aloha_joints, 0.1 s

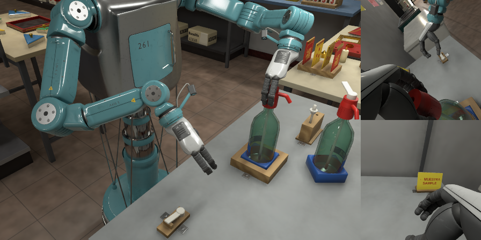R joints 31 39 -37 115 17 -75 89, 530 -204 160, 27 41 -87, 83 -55 0, 39, tips 15 20 124, 24 74 125, 7 74 125. L joints 79 18 -60 67 87 -75 -36, 568 47 259, -1 0 -100, -23 97 0, 41, tips 15 -17 124, 24 -73 126, 5 -72 126. Torso joints 362. Base. Camera 873 -697 690, -55 62 -56, 75 66 -1
[1.374, 0.315, -1.051, 1.162, 1.514, -1.311, -0.621, 0.43, 0.015, -0.017, 0.124, 0.024, -0.073, 0.126, 0.005, -0.072, 0.126, 0.548, 0.683, -0.638, 2.008, 0.291, -1.316, 1.552, 0.41, 0.015, 0.020, 0.124, 0.024, 0.074, 0.125, 0.007, 0.074, 0.125, 0.362, 0.000, 0.000, 0.000]

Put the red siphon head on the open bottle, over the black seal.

[1.345, 0.348, -1.016, 1.208, 1.534, -1.277, -0.632, 0.67, 0.015, -0.004, 0.124, 0.024, -0.088, 0.126, 0.006, -0.087, 0.126, 0.548, 0.682, -0.639, 2.009, 0.290, -1.318, 1.552, 0.41, 0.015, 0.020, 0.124, 0.024, 0.073, 0.125, 0.007, 0.075, 0.125, 0.362, 0.000, 0.000, 0.000]
